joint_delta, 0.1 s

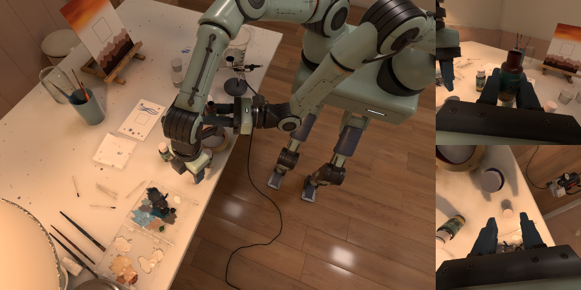R joints 30 43 28 67 -41 65 22, 461 -360 63, 0 0 -100, 34 94 0, 40. L joints -57 71 -18 95 157 66 7, 312 -379 132, 35 -94 0, -94 -35 0, 30. Torso joints 274. Camera 708 -182 713, -47 -20 -86, -39 92 0

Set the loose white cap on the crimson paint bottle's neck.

R509523505504482480509500 L500499500500500500500494
